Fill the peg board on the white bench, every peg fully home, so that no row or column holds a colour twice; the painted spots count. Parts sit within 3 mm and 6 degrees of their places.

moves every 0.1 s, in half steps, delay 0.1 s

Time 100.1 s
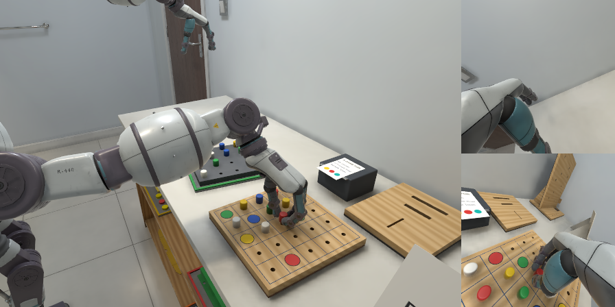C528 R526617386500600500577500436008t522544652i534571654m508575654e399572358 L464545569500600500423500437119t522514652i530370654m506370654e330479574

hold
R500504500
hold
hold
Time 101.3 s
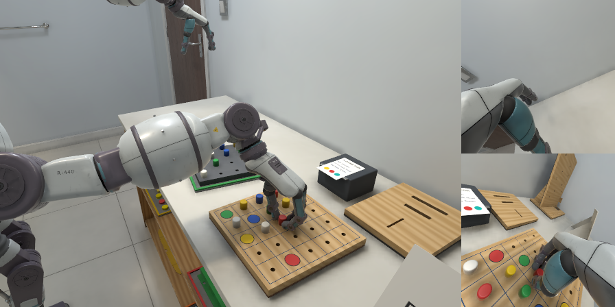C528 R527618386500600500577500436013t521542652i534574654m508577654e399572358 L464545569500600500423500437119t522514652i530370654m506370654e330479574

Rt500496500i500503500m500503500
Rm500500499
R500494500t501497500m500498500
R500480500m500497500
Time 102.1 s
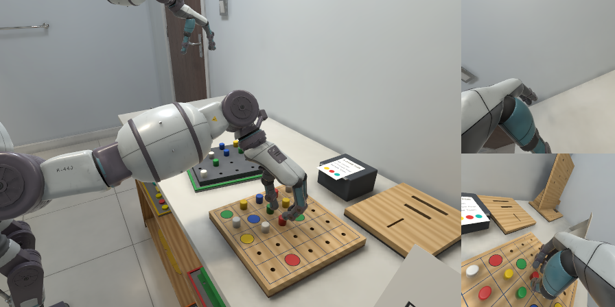C528 R525608387501600501577500436021t522537653i534579654m509578654e400571358 L464545569500600500423500437119t522514652i530370654m506370654e330479574

R456450564500494502500m500501500e495506505
R443470581498492502500e487514515
R437488593500492502500e481522526
R434498595500492502500e479524529
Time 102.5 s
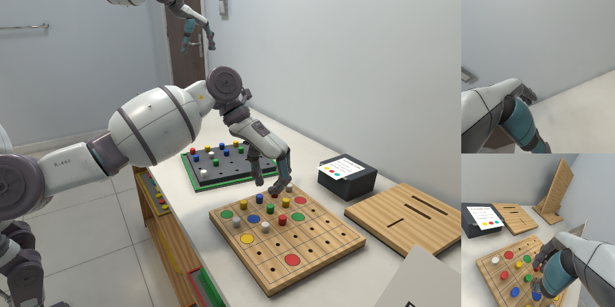C528 R515601402501600500580500440022t522537653i534579655m509579654e397574360 L464545569500600500423500437119t522514652i530370654m506370654e330479574

R436502595500492502500
R436500597500492502500
R436500595500492502500
R434500595500490502500
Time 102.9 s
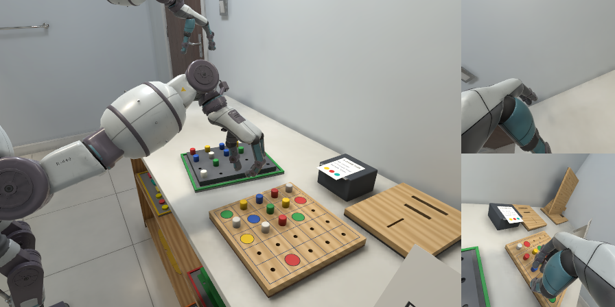C528 R502601421500600501583500444022t522537653i534579655m509579654e393579367 L464545569500600500423500437119t522514652i530370654m506370654e330479574

R434500595500490500500e485518536
R434500595500492500500e487514537
R436502595500492502500
R436500595500492502500
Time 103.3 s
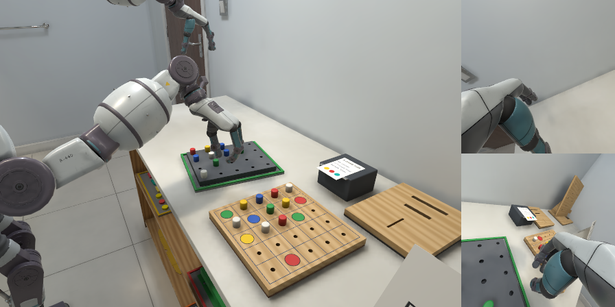C528 R489600441501600500586500449022t522537653i534579655m509579654e389582375 L464545569500600500423500437119t522514652i530370654m506370654e330479574

R436502595500490502500
R434502593500490502500
R436500595500492500500e488510550
R434500595500492500500e490508551
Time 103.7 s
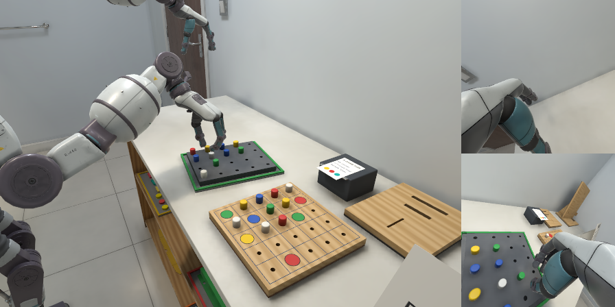C528 R475601460500600501589500455022t522537653i534579655m509579654e386585385 L464545569499600500423500437119t522514652i530370654m506370654e330479574

R439504590500492500500
R442514584500490502500
R453522569500492502500
R465532550500494502500
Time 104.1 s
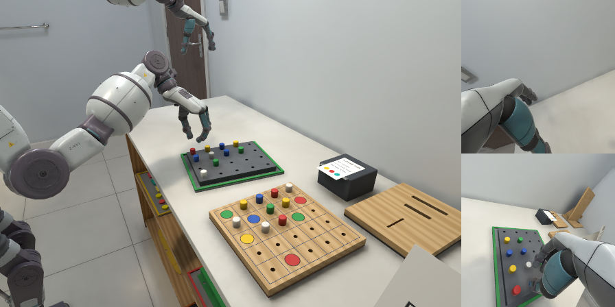C528 R464603477500600500592500460022t522537653i534579655m509579654e382587395 L464545569500600500423500437119t522514652i530370654m506370654e330479574

R480538531
R491536514500498500500
R497526505
R498516500e498500492
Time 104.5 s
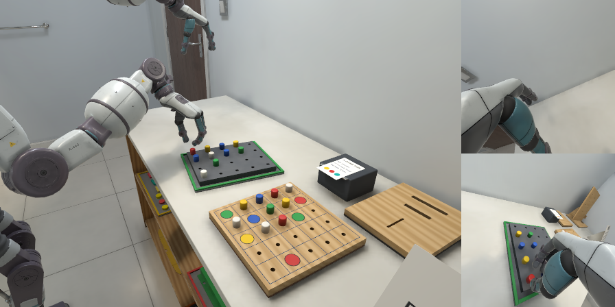C528 R461609481500600500592500462022t522537653i534579655m509579654e379589396 L464545569500600500423500437119t522514652i530370654m506370654e330479574

R500508500
R500504500
hold
hold
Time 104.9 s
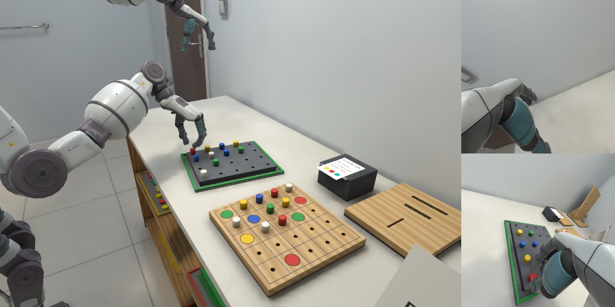C528 R461611481500600500592500462022t522537653i534579655m509579654e379589396 L464545569500600500423500437119t522514652i530370654m506370654e330479574

hold
R500516500
R500532500
R498538500
R500528502
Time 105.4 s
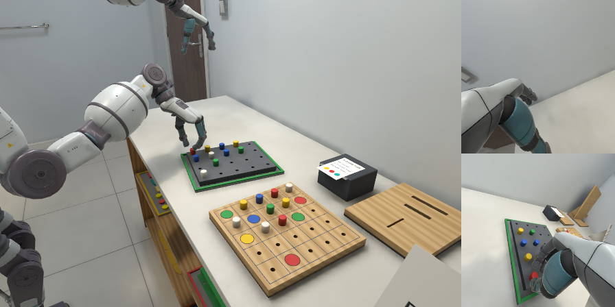C528 R461615481500600500592500462022t522537653i534579655m509579654e378589395 L464545569500600500423500437119t522514652i530370654m506370654e330479574

R500516502
R500510500
hold
hold
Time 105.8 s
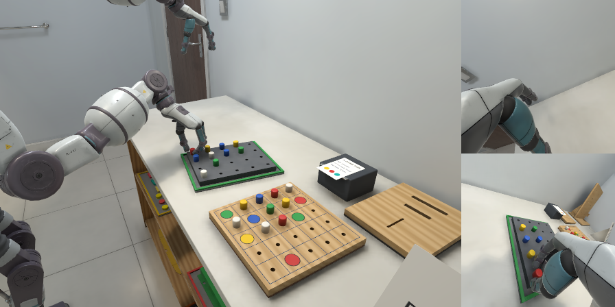C528 R461618481500600500592500462022t522537653i534579655m509579654e377590395 L464545569500600500423500437119t522514652i530370654m506370654e330479574

hold
Rt500503500i500496500m500497500
Rt500505500i500494500m500496500
Ri500494500m500496500
Rt499500500i500499500m501500500
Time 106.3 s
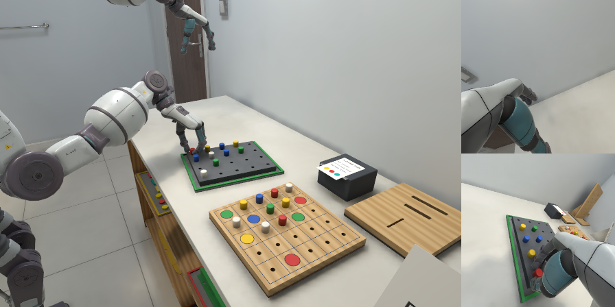C528 R461618481500600500592500462015t522540653i534575655m509576654e377590395 L464545569500600500423500437119t522514652i530370654m506370654e330479574

Rt500506498i499496499m500497499
Rt501515495i498493497m499494497
Rt502520493i498490496m499491496
Rt502518494
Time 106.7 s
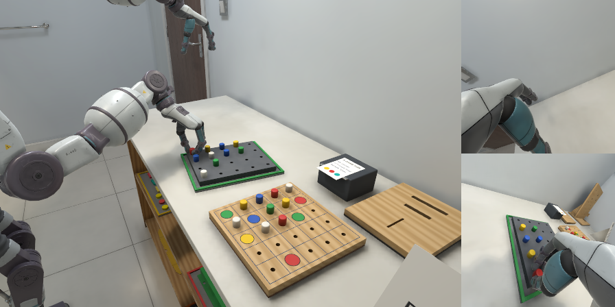C528 R461618481500600500592500462010t521543652i533572654m509575654e377590395 L464545569500600500423500437119t522514652i530370654m506370654e330479574

R500494500t502519493i499490496m500490496
R500482500t502520493
R500468500
R500454500t502519494
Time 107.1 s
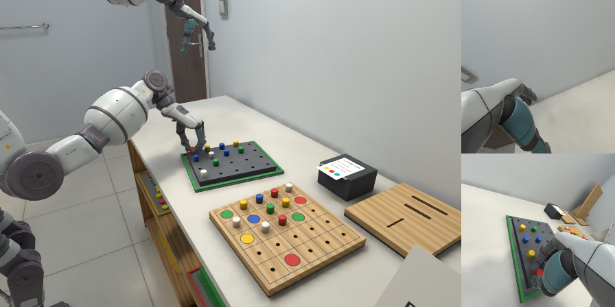C528 R461616481500600500592500462008t521544652i534571654m509575654e378589396 L464545569500600500423500437119t522514652i530370654m506370654e330479574

R504444489e520492498
R511436473500502500500t502517494i498492497e526490488
R522446447500504500500e525490470
R534462417500506502500t502515495i498493498m499491496e517492452
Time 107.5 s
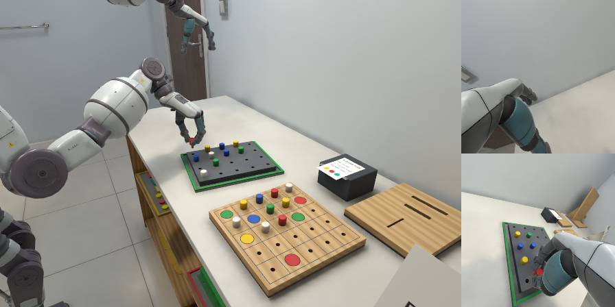C528 R462604478500600501592500461008t521545652i534571654m509575654e382588393 L464545569500600500423500437119t522514652i530370654m506370654e330479574

R542480397500508502500t501514495i498494498e511494436
R545492391500508500500m499492497e506494429
R545498391498508500500t501513496m500492497e504492430
R547500390498508500500e502490430
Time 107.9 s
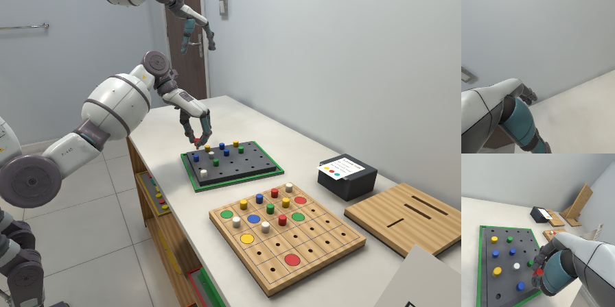C528 R470601458500600501590500456008t522545652i534571654m508575654e383586379 L464545568500600500423500437119t522514652i530370654m506370654e330479574

R547500392498508500500e500488433
R545502391500508500500e498488433
R545500393500508500500e499486435
R545500391500508498500e499486435
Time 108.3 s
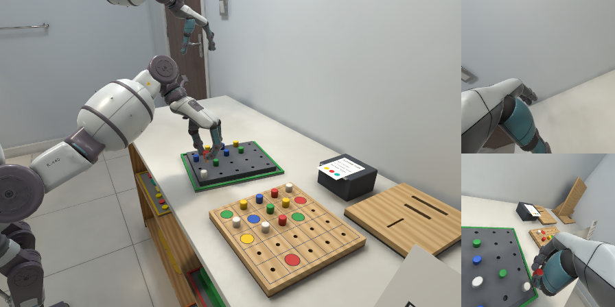C528 R480601436500600501587501451008t522544652i534571654m509575654e383584366 L464545569500600500423500437119t522514652i530370654m506370654e330479574

R545500391498508498500e498484439
R545500391500508498500e498484441
R545498393500508500500e499480445
R543502391500508500500e497482447
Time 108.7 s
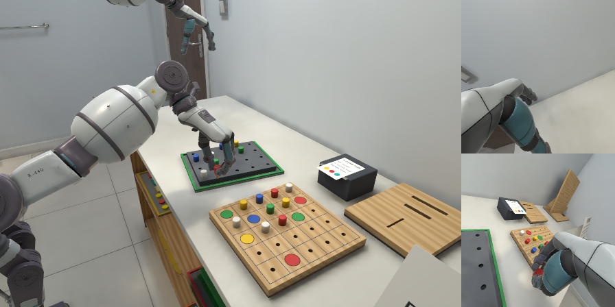C528 R489600414500600501585500447008t522544652i534571654m509575654e383581354 L464544569500600500423500437119t522514652i530370654m506370654e330479574

R545500393500508498500e500480451
R545502391500508498500t501512496i499494498e500480453
R545500393500508500500e501478457
R545498391500508500500e504476458
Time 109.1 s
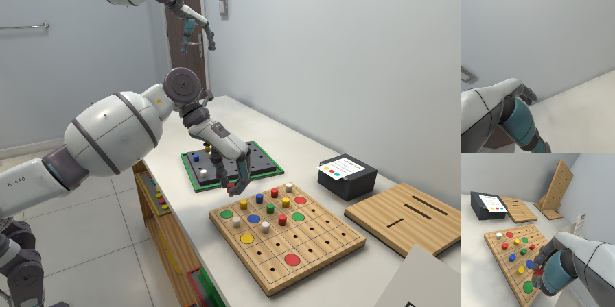C528 R498601392500600501582501442008t522544652i534571654m509575654e383576345 L464545568500600500423500437119t522514652i530370654m506370654e330479574

R544502395498508498500e504478462
R539506402498508498500e504482469
R534508417500508498500e503486477
R529512433500506498500
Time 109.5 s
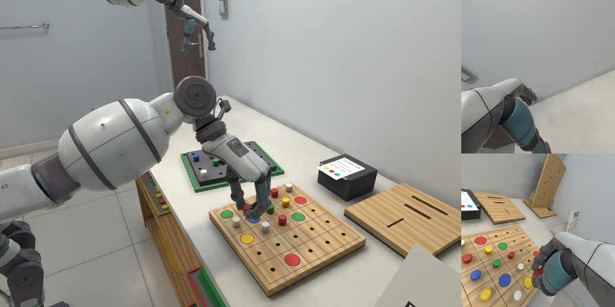C528 R507602371499600500578501438008t522544652i534571654m509575654e384572338 L464545568500600500423500437119t522514652i530370654m506370654e330479574

R519520453
R511524473
R506520489
R501516496
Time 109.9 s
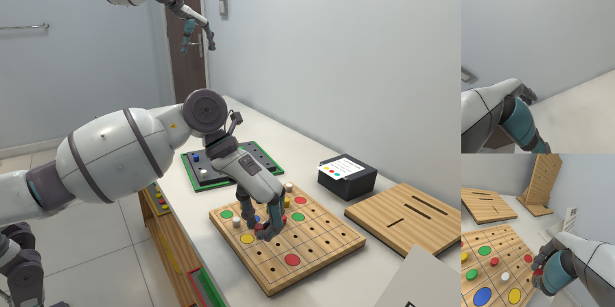C528 R510605362500600500577500436008t522544652i534571654m509575654e384572337 L464545568500600500423500437119t522514652i530370654m506370654e330479574

R500510500
hold
hold
hold
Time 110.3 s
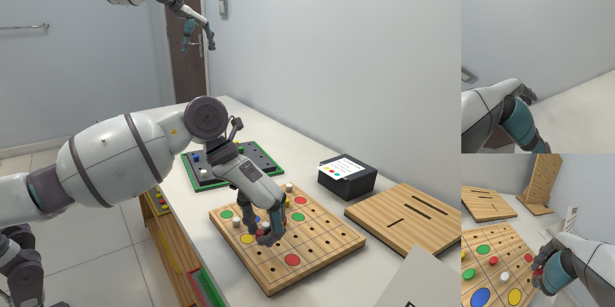C528 R510607362500600500577500436008t522544652i534571654m509575654e383572337 L464545569500600500423500437119t522514652i530370654m506370654e330479574

R500518502
R501534504
R498540502
R500528500
R500520500
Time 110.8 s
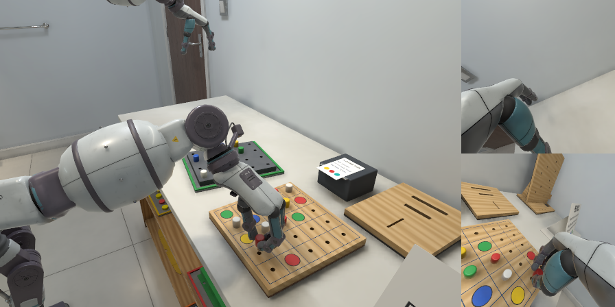C528 R510613362500600500577500436008t522544652i534571654m509575654e382574338 L464545569500600500423500437119t522514652i530370654m506370654e330479574

R500512500
R498508500
hold
hold
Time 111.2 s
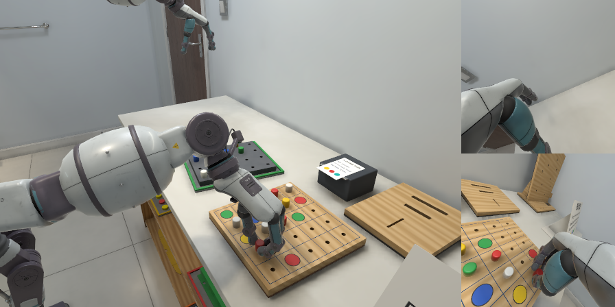C528 R510615363500600500577500436008t522544652i534571654m509575654e382574339 L464545569500600500423500437119t522514652i530370654m506370654e330479574

hold
R500514500
R500524500
R500522500t500512496i498495498m500492496
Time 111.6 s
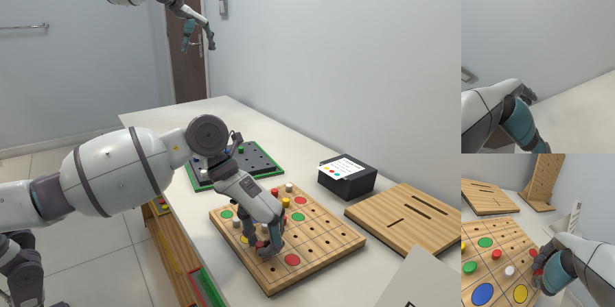C528 R510618362500600500577500436008t522544652i534571654m509574654e381575339 L464545569500600500423500437119t522514652i530370654m506370654e330479574

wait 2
Rt500515495i498494498m500491496
Rt500516495
Rt500508498i499497499m500495498
Rt501500500i501500500m499500500
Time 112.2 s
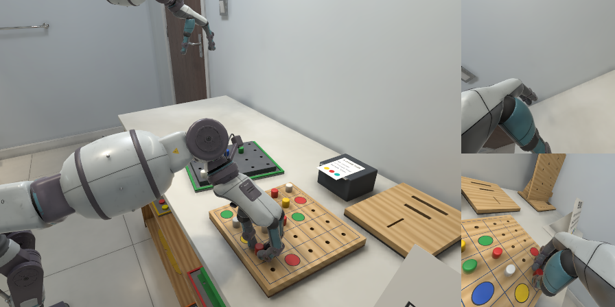C528 R510618363501600500577499436009t521544652i533571654m509574653e381575339 L464545569500600500423500437119t522514652i530370654m506370654e330479574

Rt500499500i500501500m500501500
Ri500501500
Rt500499500i500501500m500501500
Ri500501500m500501500
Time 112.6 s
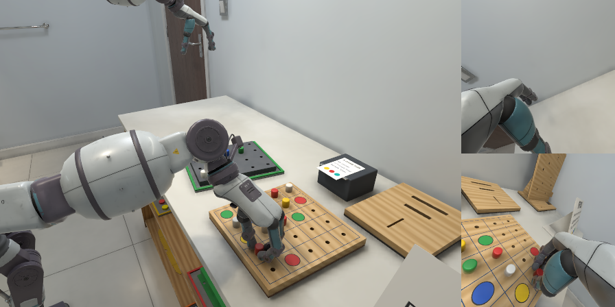C528 R510618363500600500577500436012t521542652i534573654m509576654e381575339 L464545569500600500423500437119t522514652i530370654m506370654e330479574

Rt500497500i500502500m500503500
Ri500502500
Rt500496500i500502500
Ri500502500m500499500
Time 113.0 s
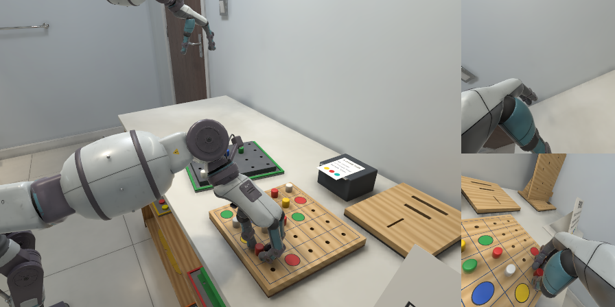C528 R510618362500600500577500436015t521541652i534574654m509579654e381575339 L464545569500600500423500437119t522514652i530370654m506370654e330479574

R500496500
R500480500t500497501e507492493
R501460504i500501500e510488490
R500440508i500502501m500501501e514488491
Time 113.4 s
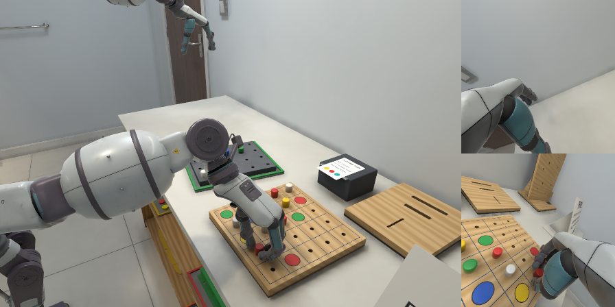C528 R510616363500600500577500436019t521538652i534576654m509578654e382574338 L464545569500600500423500437119t522514652i530370654m506370654e330479574

R497436525e519492502
R496438552500498502500i500502501e526494515
R499450582500496502500i500501500e529500531
R497470603500494502500e530506545
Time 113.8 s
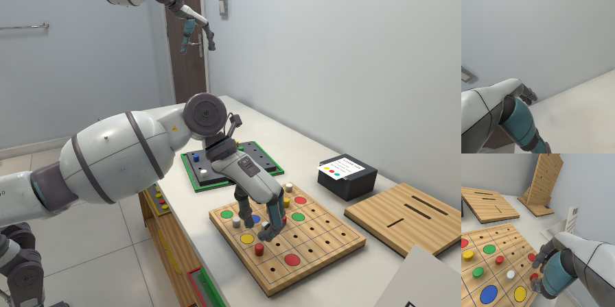C528 R510603370500600500578500437021t521537653i534578655m509579654e386572341 L464544568500600500423500437119t522514652i530370654m506370654e330479574

R495490613500494500500t500499501e527512554
R496496617500494500500e526512558
R494498618500494500500
R494500618500494502500
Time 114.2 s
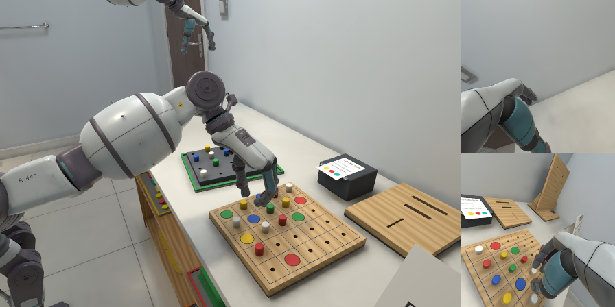C528 R509601392500600500580500440022t521536654i534579655m509579654e392575352 L464545569499600500423500437119t522514652i530370654m506370654e330479574

R494500618500494502500m500501500
R496500617500492500500
R494500618500492500500
R494500618502494500500e520502569
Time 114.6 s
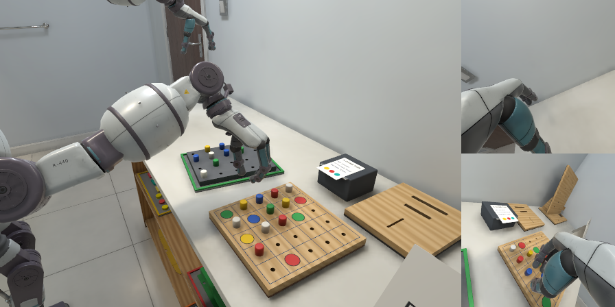C528 R508601416500600500583500444022t521536654i534579655m509579655e396577367 L464545569499600500423500437119t522514652i530370654m506370654e330479574

R494500618502494500500
R495500615500492500500
R493502616500492500500
R494500618502494500500
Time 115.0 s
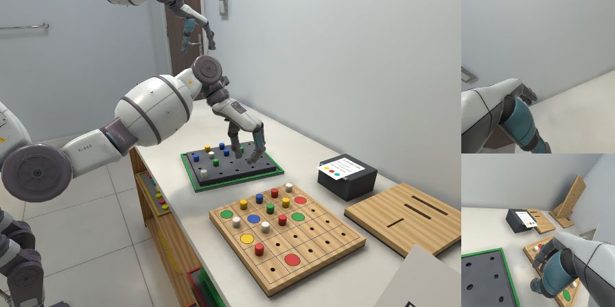C528 R506601440500600500585500448023t521536654i534579655m509580655e400577382 L464545568499600500423500437119t522514652i530370654m506370654e330479574

R494498618502494500500
R494500618500494500500
R494504611500492500500e515488574
R495510603500492500500e512488567
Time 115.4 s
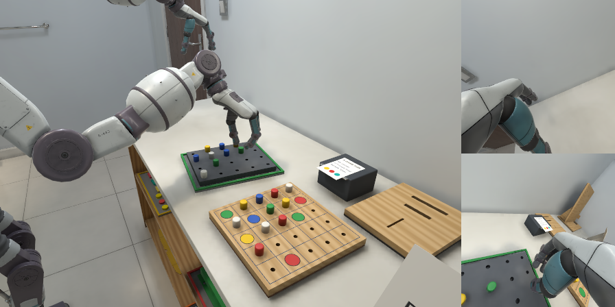C528 R505601464499600500587500451023t521536654i534579655m509580655e403575399 L464545569500600500423500437119t522514652i530370654m506370654e330479574

R495520585e505492554
R495530566502496498500e497496544
R498536539
R498536519502498500500
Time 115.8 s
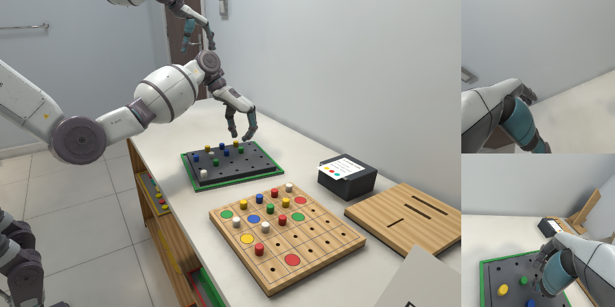C528 R504606480500600500589500455023t521536654i534579655m509580655e403573409 L464545569500600500423500437119t522514652i530370654m506370654e330479574

R501526504
R500518500
R500510500
hold
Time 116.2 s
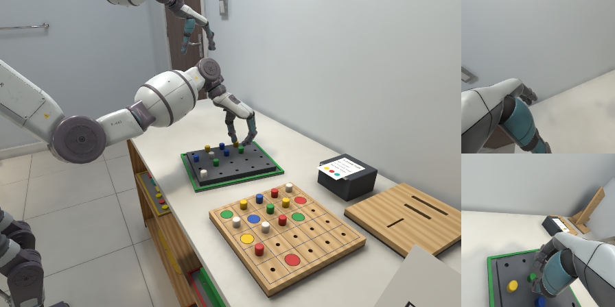C528 R504610481500600500589500455023t521536654i534579655m509580655e402574409 L464545568500600500423500437119t522514652i530370654m506370654e330479574

hold
hold
hold
R502518500
R502534500
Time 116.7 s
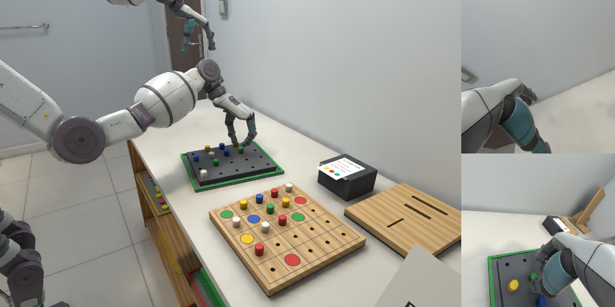C528 R504611481500600501589500455023t521536654i534579655m509580655e402574409 L464545569500600500423500437119t522514652i530370654m506370654e330479574

R500538500
R500526500
R500516500
R500510500
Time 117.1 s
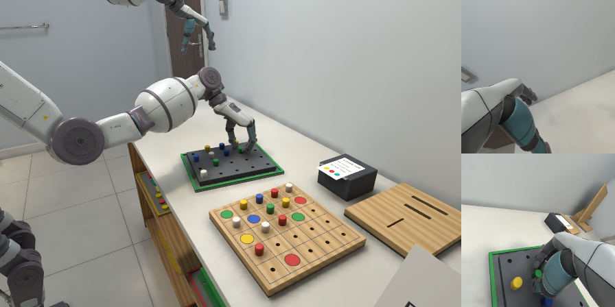C528 R504618481500600500589501455023t521536654i534579655m509580655e401575409 L464545569500600500423500437119t522514652i530370654m506370654e330479574

hold
hold
R500500500
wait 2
Rt500505500i500497500m500497500
Rt500507500i500495500m500495500
